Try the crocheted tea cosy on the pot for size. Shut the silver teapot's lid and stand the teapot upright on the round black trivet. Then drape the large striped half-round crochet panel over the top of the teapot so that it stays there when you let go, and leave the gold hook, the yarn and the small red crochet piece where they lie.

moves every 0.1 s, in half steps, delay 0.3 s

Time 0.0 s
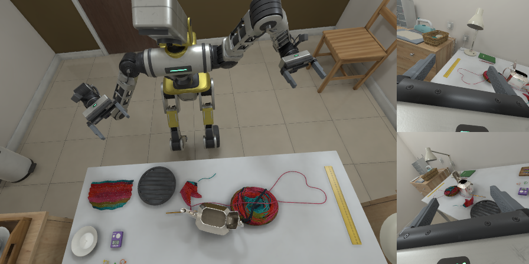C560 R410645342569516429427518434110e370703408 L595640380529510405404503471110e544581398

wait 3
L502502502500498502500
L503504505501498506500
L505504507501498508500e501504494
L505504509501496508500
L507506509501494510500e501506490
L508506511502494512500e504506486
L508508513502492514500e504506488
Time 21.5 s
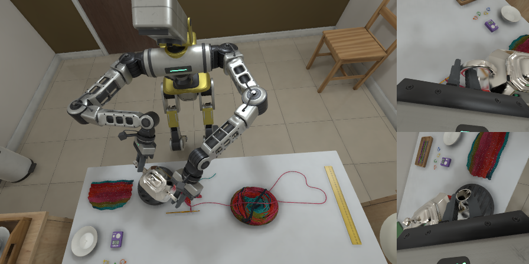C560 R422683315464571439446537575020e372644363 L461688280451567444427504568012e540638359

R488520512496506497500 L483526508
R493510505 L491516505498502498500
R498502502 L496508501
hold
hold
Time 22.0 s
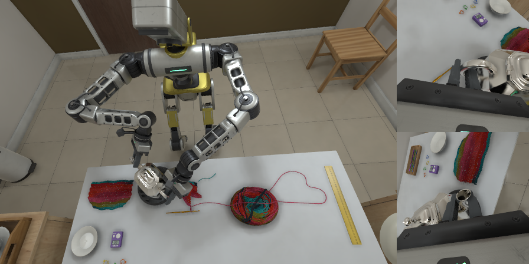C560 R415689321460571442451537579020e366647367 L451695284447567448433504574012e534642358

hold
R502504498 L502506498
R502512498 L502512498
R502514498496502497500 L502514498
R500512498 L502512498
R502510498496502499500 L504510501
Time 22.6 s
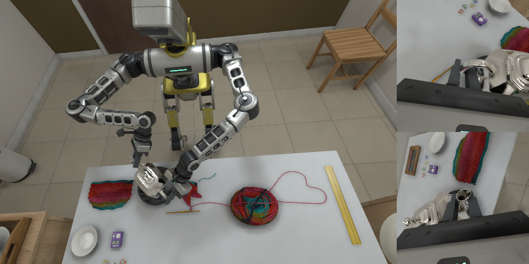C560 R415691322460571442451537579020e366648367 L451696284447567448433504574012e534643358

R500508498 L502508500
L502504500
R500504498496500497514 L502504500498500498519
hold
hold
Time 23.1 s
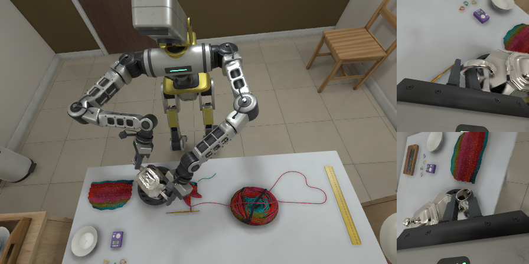C560 R415695321460571442452538579020e366650367 L451699284447567448433504574012e533645358

hold
hold
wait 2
R503492507 L503494505
R510484516 L510486512e518482505
R517470525 L519476519e527472506
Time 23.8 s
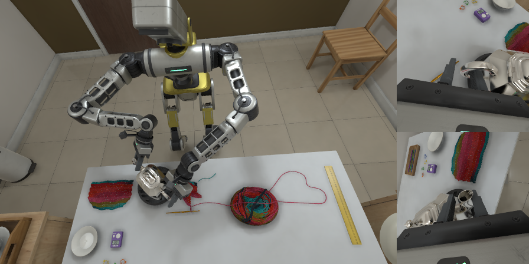C560 R415695321461570440453540578034e366651367 L451700284448567447433506574031e533645358

R521462533e514470488 L527466524e537468509
R517460539502496502500e509448491 L532462529e548470515
R504462541503490505500e495442503 L538458528500502500506e550468517
R478478539507480507500e464464527 L545456523
R457492534509470509500e434482553 L552454520502502500506
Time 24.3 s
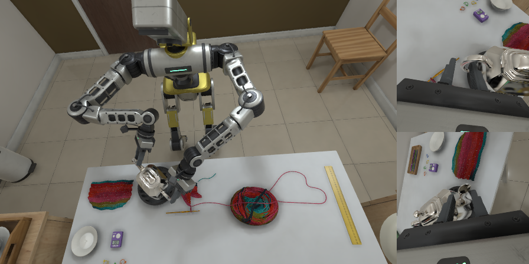C560 R418689326461570440452540578034e368647366 L455695288448567447433506574031e539639359

R450500527511466510500 L555456514502508500500
R451504515510466512500 L558460506504514501507
R455508491508466511500 L560464503504516501500
R458514470508466511500 L561466501504516501508
R460520452510466512500 L561466501504518501500
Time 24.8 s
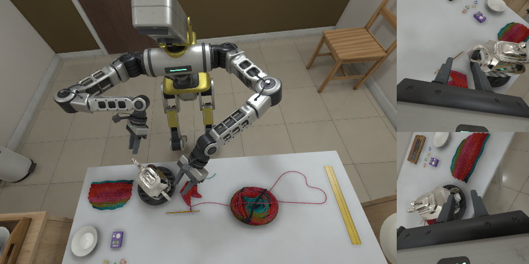C560 R411684336469572437434531568034e357638375 L468683294446567449435505576043e554632365

R462524438511466510500 L561468501504518501506
R463526434509466509500 L559468498504518501500
R463526436508466511500 L555470500504516501503
R465524436508466511500 L540478502502512500500
R465524436508466511500 L524486499502508500500
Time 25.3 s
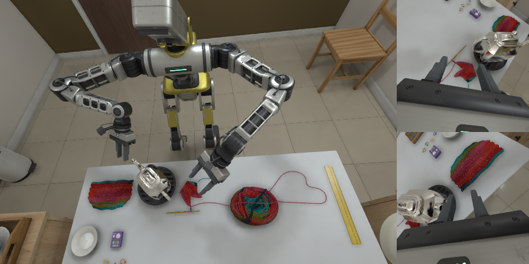C560 R400688327483575436412518545034e344640392 L485673294438568461448502585064e565635371

R464526438508466511500 L510494499
R466530439509468509500e508496485
R468534443507474507500e511498479 L500500500
R469534449505480507500e514504476
R479528465503486507500e511504481
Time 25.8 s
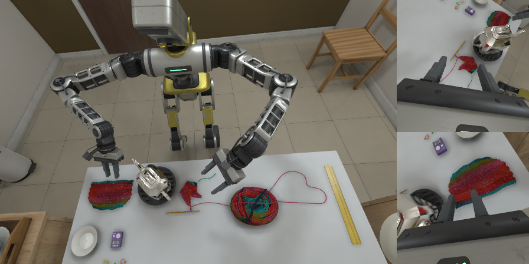C560 R390696309495579439401506515034e343642394 L495667294434569469457499590067e567637373

R487516478502492502500
R494508489500496500500
hold
hold
hold
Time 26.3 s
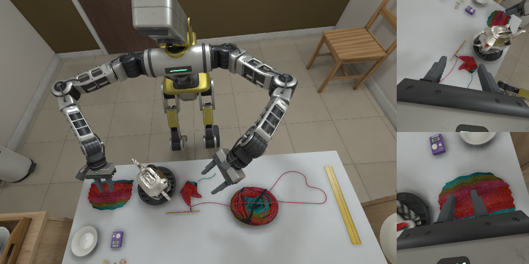C560 R383703297501582443400500498034e346642389 L495667294435569469456499590067e567637373

hold
R500508500
R500518500500498500500
R498534500
R498546500500498502500
R498544500500498502500
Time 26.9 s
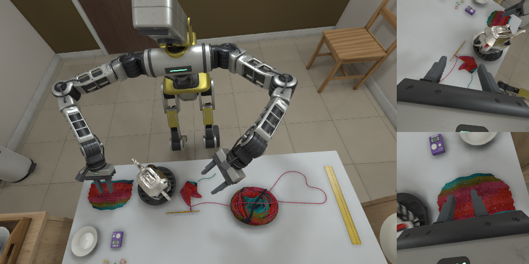C560 R383704297501582443400500498034e346643389 L495667294435569469456499590067e567637373

R498536500500498500500
R500526500
R500516500
R500510500
R500506500
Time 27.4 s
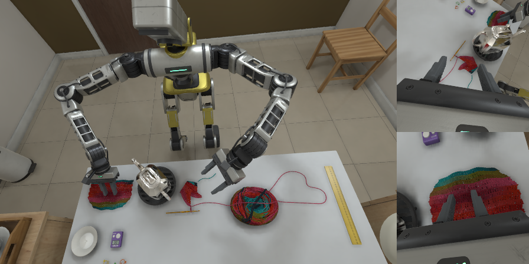C560 R382715296502582443400499496034e347646387 L495667294435569469456499590067e567637373

hold
hold
R500502500500500500490
R500502500500500500490
R500502500500500500490
R500500500500500500490
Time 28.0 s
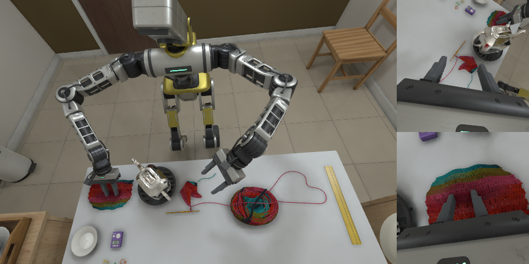C560 R382717296502582443400500496034e348647387 L495667294435569469456499590067e567637373

R500500500502500500492
R500502500502500500493
hold
R500500500500500500495
hold
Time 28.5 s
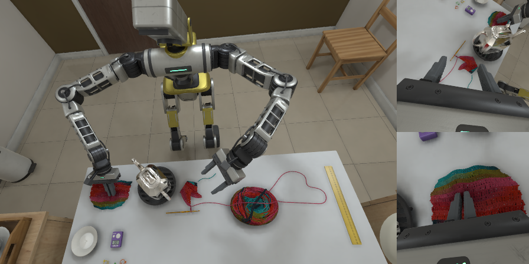C560 R382717296502582443400500496007e348647387 L495667294435569469456499590067e567637373

hold
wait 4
R500490500
R500478500
R500458500
R500442500e493478509
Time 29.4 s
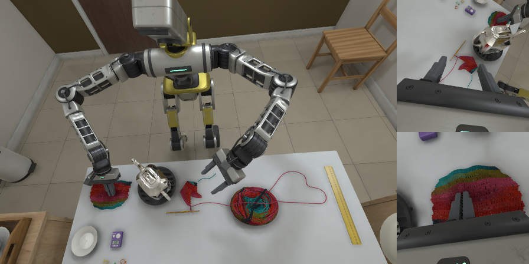C560 R382717296502582443400499496003e348647387 L495667294435569469456499590067e567637373

R502432500500498500500e494474511
R504430499500496500500e494478511
R510424497500490500500e497476508
R518418499500484500500
R522414499500480500500
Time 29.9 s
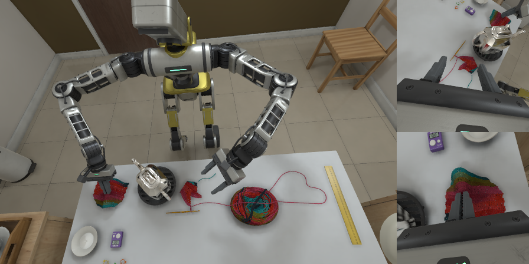C560 R382705297502582443400499495003e346642389 L495667294435569469456499590067e567636373

R524412499500478500500
R525410497500476500500
R527412498500476500500
R529418498500476500500
R533424499500476500500
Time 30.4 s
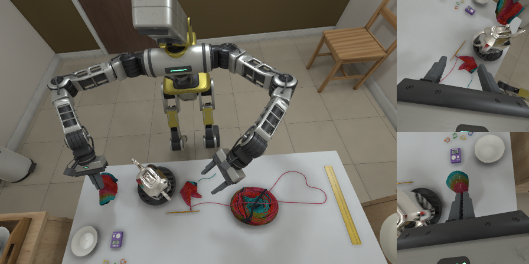C560 R387682296511582444402499480003e346636390 L495667294435569469456499590067e567637373

R543440496500478498500
R553458496500478498500
R561474495500476500500e524480473
R569486496498476500500
R574490494498476500500
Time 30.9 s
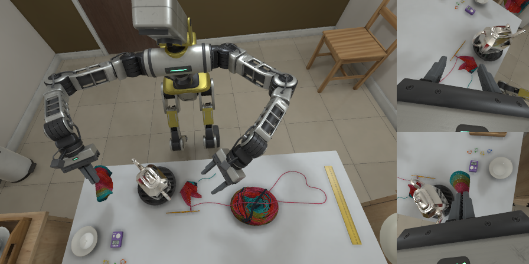C560 R396660296524582448409500459003e349631386 L495667294435569469456499590067e567637373

R574492494500474500500
R569492496500476500500
R563494497500480498500
R545494496500484498500
R529498498500490500500
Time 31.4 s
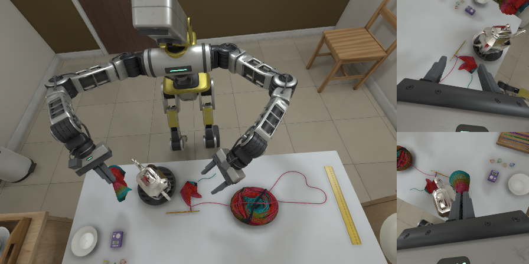C560 R415655294535582455421500439003e357627378 L495667294435569469456499590067e567637373

R512500500
hold
hold
hold
R500500500
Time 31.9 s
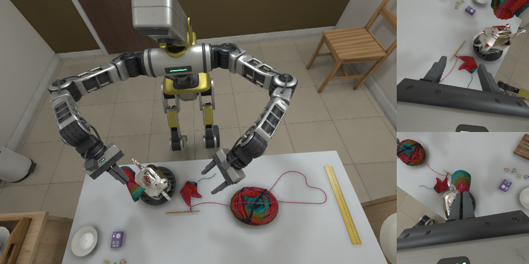C560 R426654294541582459429500429003e362627372 L495667294435569469456499590067e567637373

hold
hold
hold
hold
R511500510
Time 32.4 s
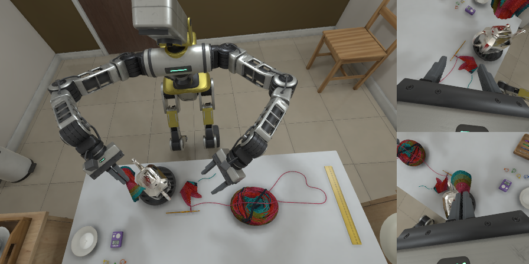C560 R426654294541582459429500430003e362627372 L495667294435569469456499590067e567637373

R523500522
R537498538
R547498549
R555500554500498500500e501484504
R551506550
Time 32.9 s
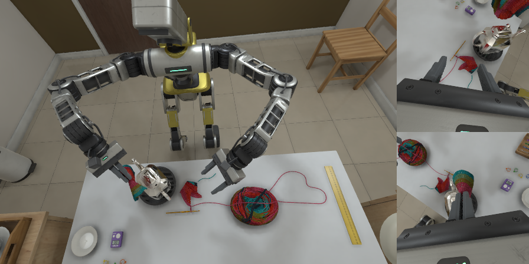C560 R429655296541582459429500430003e362626373 L495667294435569469456499590067e567637373

R534526533
R514546514
R504558503
R500558498
R495548493
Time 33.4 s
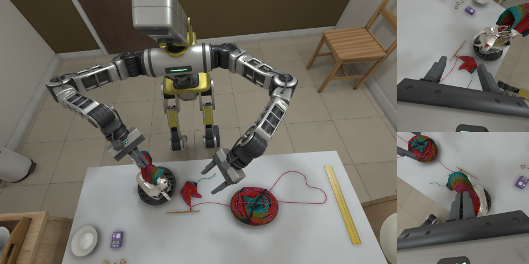C560 R441657308540582459429500429003e362624374 L495667294435569469456499590067e567637373

R489536490
R487528490
R488522488
R491516491
R495510495
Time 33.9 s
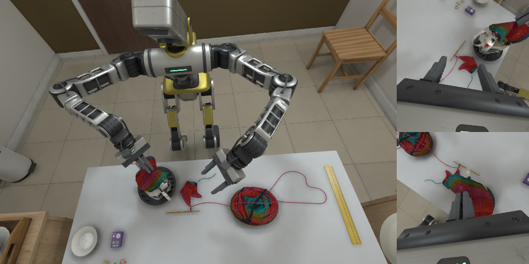C560 R441671308541582460430500429003e361630373 L495667294435569469456499590067e567637373

R496504497
hold
hold
hold
R500500500500500500528
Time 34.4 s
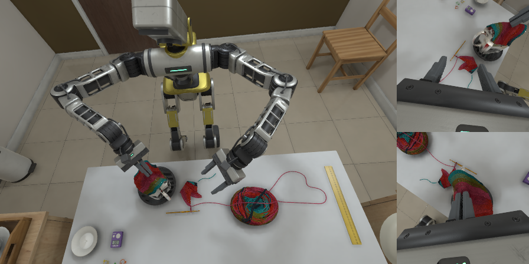C560 R439674306541582459429500429003e360632373 L495667294435569469456499590067e567637373

hold
hold
hold
hold
R500494502
R497484504
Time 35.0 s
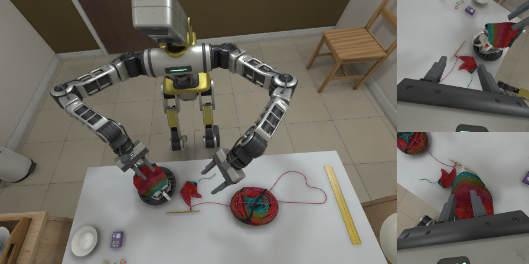C560 R438675306541582459429500429031e360632373 L495667294435569469456499590067e567637373

R493470505500502500503
R491458509500502500518e494478511
R490444511495500495500
R490432511491500491521
R491426509488500488500
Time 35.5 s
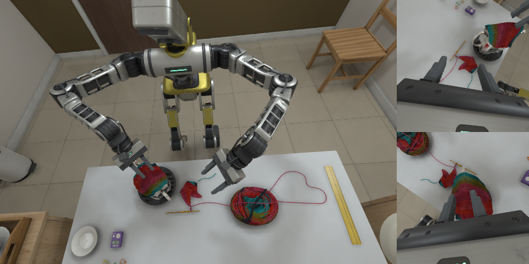C560 R438671306540582459429500430034e359631374 L495667294435569469456499590067e567637373

R493424507484500486507
R495440505488500488500
R497460504493500491500
R498480502495500495500
hold
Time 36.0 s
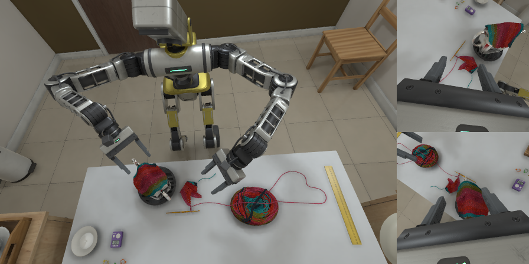C560 R435652309547573451429500430077e355627380 L495667294435569469456499590067e567637373

hold
R502500498
hold
R500500500
hold
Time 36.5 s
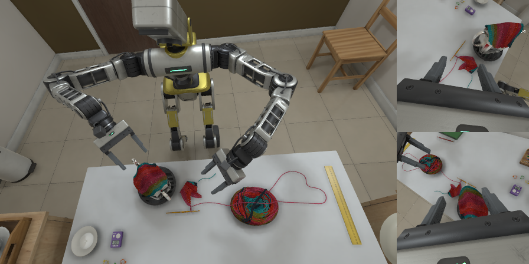C560 R435647310550569448429499430077e353627382 L495667294435569469456499590067e567637373

hold
hold
hold
hold
hold
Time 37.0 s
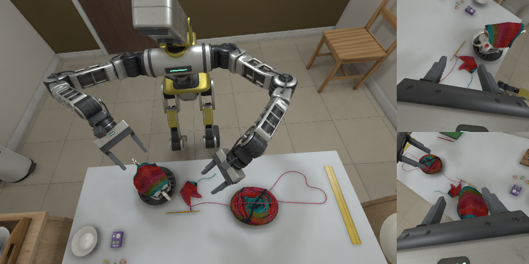C560 R435647309550569448429499430077e353627382 L495667294435569469456499590067e567637373

hold
hold
hold
hold
hold
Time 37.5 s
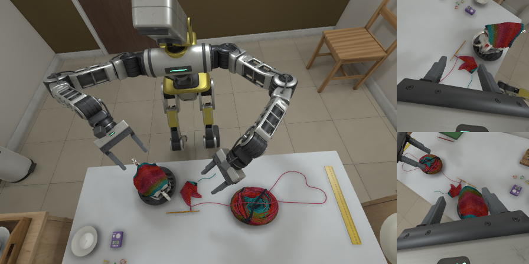C560 R435647309550569448429499430077e353627382 L495667294435569469456499590067e567637373

done
